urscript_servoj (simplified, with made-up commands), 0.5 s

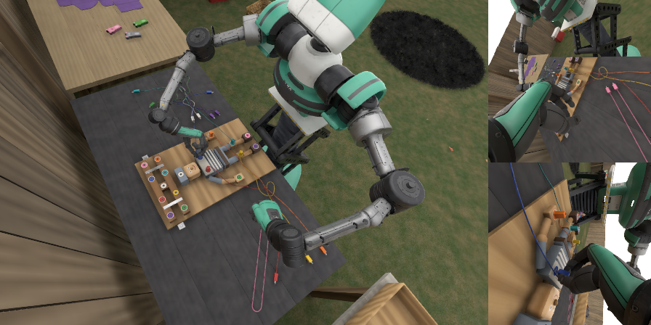R joints 79 28 -94 63 -42 85 14, 475 -36 70, 7 71 -70, -100 9 -1, 1, tips 25 35 124, 20 58 126, 5 44 116, -9 33 67, -20 34 60. L joints 99 69 -90 82 130 -94 -110, 461 336 222, 17 -11 -98, 52 86 0, 9, tips 21 -30 124, 21 -63 125, 5 -44 116, -9 -33 67, -20 -34 60. Torso joints 281. Base. Camera 671 409 928, -34 -33 -88, -83 55 12
right: servoj([1.3859, 0.4955, -1.6421, 1.0965, -0.7249, 1.4822, 0.2404])
right: rq_move(251)
right: set_thumb([0.025, 0.035, 0.124])
right: set_index([0.020, 0.058, 0.126])
right: set_middle([0.005, 0.044, 0.116])
right: set_ring([-0.009, 0.033, 0.067])
right: set_little([-0.020, 0.034, 0.060])
left: servoj([1.7197, 1.2033, -1.5751, 1.4272, 2.2623, -1.6481, -1.9124])
left: rq_move(231)
left: set_thumb([0.021, -0.030, 0.124])
left: set_index([0.021, -0.063, 0.125])
left: set_middle([0.005, -0.044, 0.116])
left: set_ring([-0.009, -0.033, 0.067])
left: set_little([-0.020, -0.034, 0.060])
set_torso([0.281])
set_base([0.000, 0.000, 0.0000])

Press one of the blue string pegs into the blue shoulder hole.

right: servoj([1.3809, 0.5024, -1.6441, 1.1055, -0.7273, 1.4769, 0.2389])
right: rq_move(253)
right: set_thumb([0.025, 0.043, 0.122])
right: set_index([0.020, 0.051, 0.123])
right: set_middle([0.005, 0.045, 0.117])
right: set_little([-0.019, 0.034, 0.060])
left: rq_move(230)
left: set_thumb([0.022, -0.030, 0.124])
left: set_ring([-0.009, -0.033, 0.068])
left: set_little([-0.019, -0.035, 0.060])
